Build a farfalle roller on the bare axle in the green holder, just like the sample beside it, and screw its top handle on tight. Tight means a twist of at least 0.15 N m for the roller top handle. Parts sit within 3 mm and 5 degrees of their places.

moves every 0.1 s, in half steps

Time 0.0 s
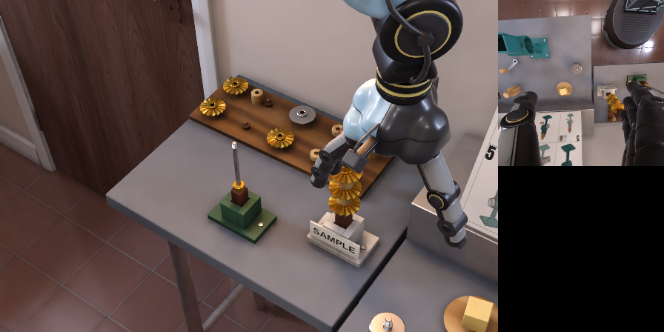C546 R531680409500600500427501568152t500408676i530590678m500590678r470590678e453526404

hold
Ri500503499r500503499
Ri500513494r500513494
Ri500520490r500520490
Ri500528482r500528482
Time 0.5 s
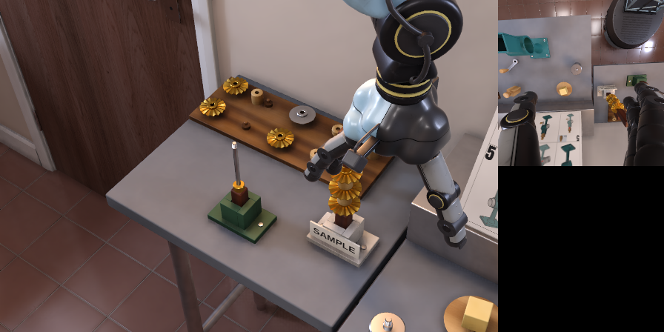C546 R531680409500600500427500568152t500408676i530605671m500590678r470605671e453526404

Ri500522485r500522485
Ri500515489r500515489
Ri500507494r500507494
hold
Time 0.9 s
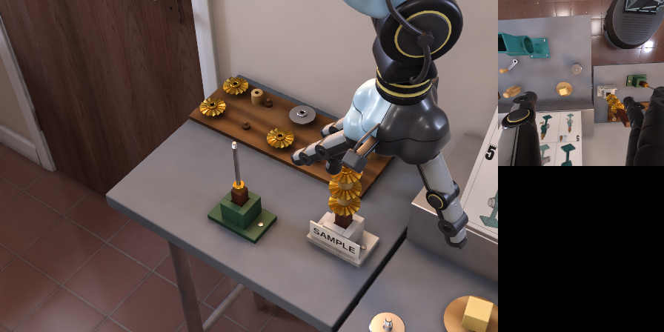C546 R531680409500600500427500568152t500407676i530623659m500590678r470623659e453526404

hold
R500502513t500504500m500497500
R500504532t500507500m500493500
R502510561t500510500m500490500
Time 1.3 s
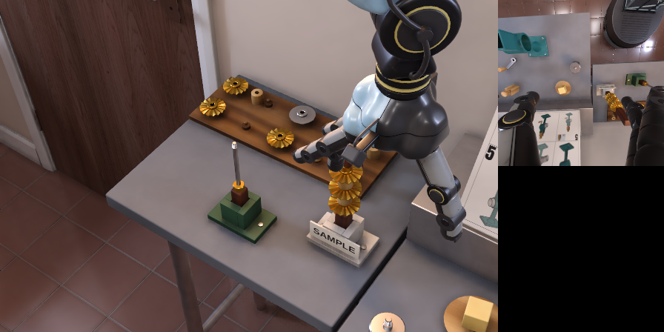C546 R532680413500600500427500568149t500413676i530621661m500585679r470621661e453526406

R504514587t500511500m500490500
R505518606t500510499m500490499
R505520613t500508499m500490499
R503522613t500506499m500489499
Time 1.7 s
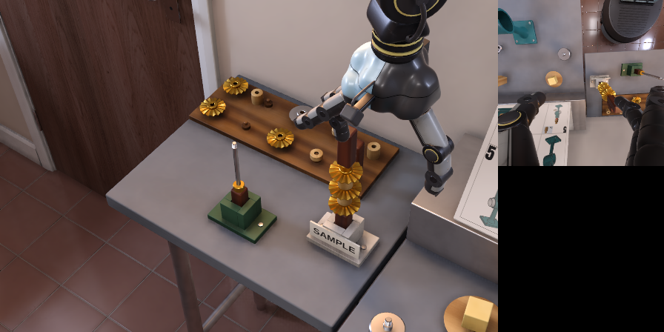C546 R533684433500600499427500568124t500424676i530621661m500571678r470621661e457528417

R503522613t500506500m500489500
R498528613t500507500m500489500
R492534613t500508500m500489500
R486538608t500508500m500489500
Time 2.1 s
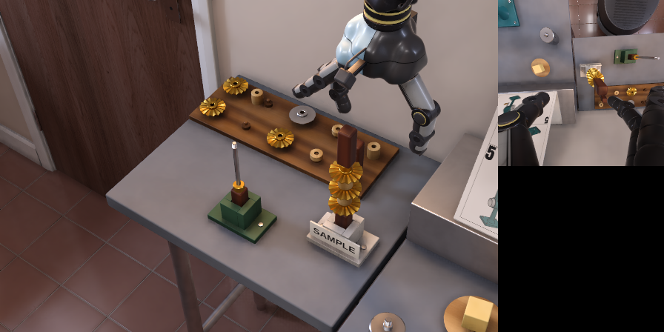C546 R533690456500600499427500568104t500431676i530621661m500558678r470621661e461533431

R481544606t500509500m500489500
R475550599t500509500m500488500
R468556598t500509500m500495500
R464560593t500509500m500495500
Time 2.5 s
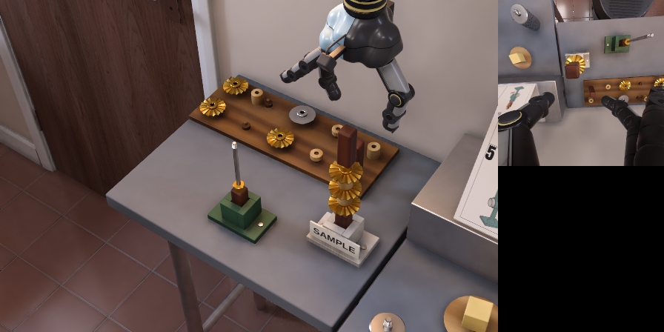C546 R528701477500600500427500568084t500440676i530621661m500547678r470621661e463539445

R458562588t500509500
R454568581t500509500
R450572576t500509500
R446574571t500505500i500503497m500490499r500503497
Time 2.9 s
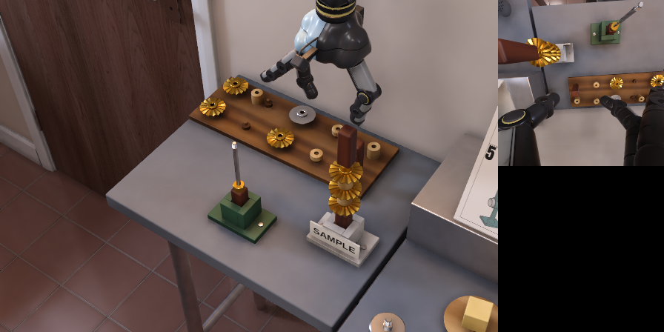C546 R519715493500600500427500568072t500450676i530621661m500545678r470621661e465548459

R445574569t500501500i500504496m500499500r500504496e499548570
R445576567t500502500e495548572
R445576567e493552572
R443576568501500502500e490554571
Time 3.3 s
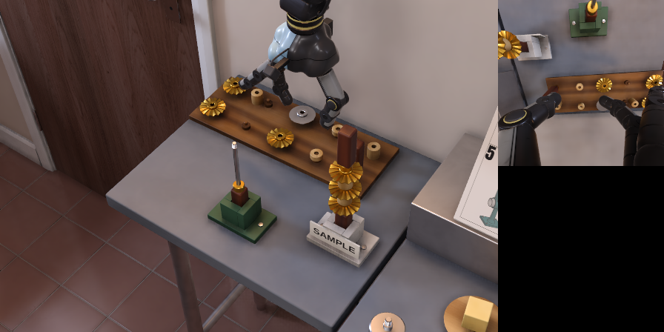C546 R509730507500600500427500568069t500452676i530620661m500544678r470620661e464558473

R445576567
R446576565
R449574562
R460566545
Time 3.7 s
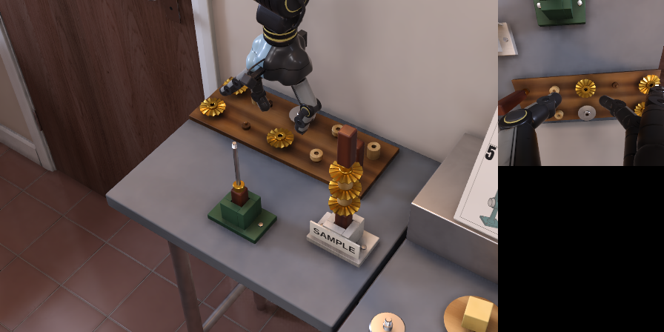C546 R498745520499600500427500568068t500453676i530620661m500544678r470620661e462570487

R481554524
R496536506
hold
hold
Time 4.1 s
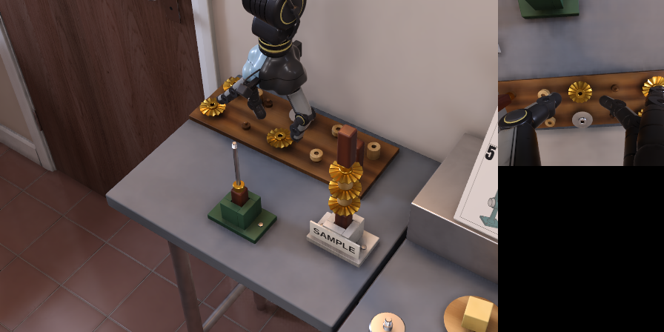C546 R497752522499600500427500568068t500453676i530620661m500544678r470620661e462577491

hold
hold
R504512501499498498500
R508528504
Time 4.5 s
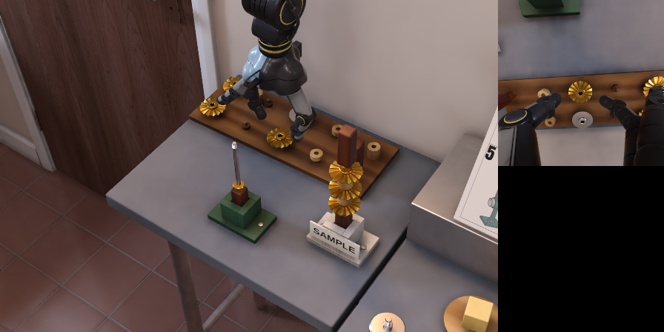C546 R497753522500600500426500567068t500453676i530620661m500544678r470620661e462577491

R504542505
R503544503t500502500m500499501
R499538498t500505500m500495501
R499526498m500495500
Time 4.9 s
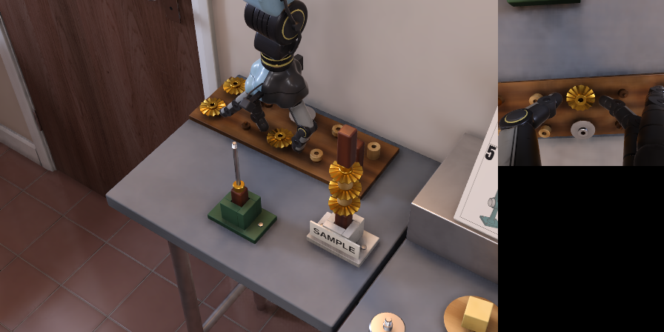C546 R498761522500600499426500567064t500455676i530620661m500542679r470620661e462586492

Rt500505500m500495500
R500504500t500505500m500494500
Rt500505500m500495500
Rt500505500m500495500
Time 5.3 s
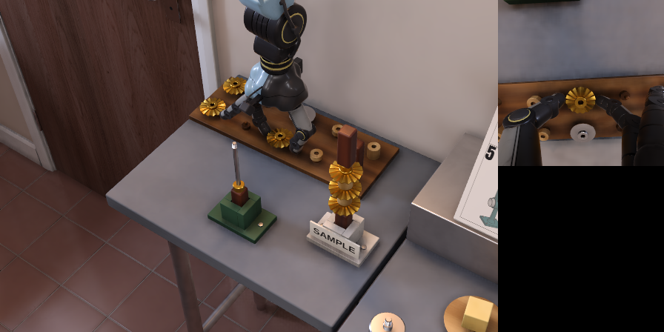C546 R498762522500600500426501567053t500460676i530620661m500536678r470620661e462587492

Rt500506500m500494500
Rt500506500m500499500
Rt500503499i500504496m500495499r500504496
Rt500505498i500501499m500490497r500501499
Rt500507498i500497503m500485496r500497502
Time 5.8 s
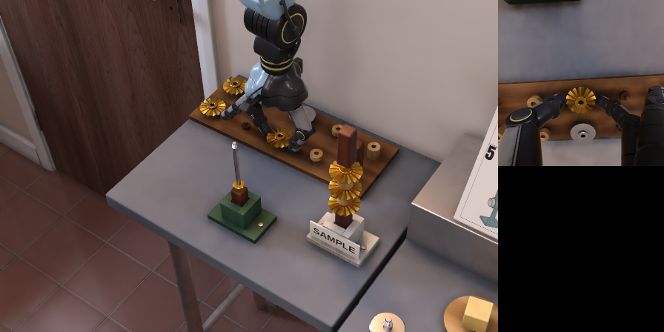C546 R498762522500600500426501567049t500462676i530619662m500534678r470618662e462587492

R500490500i500494505r500494505
R500472500t500508498i500493505r500494505
R500446500i500493505r500496503
R499422496r500497502
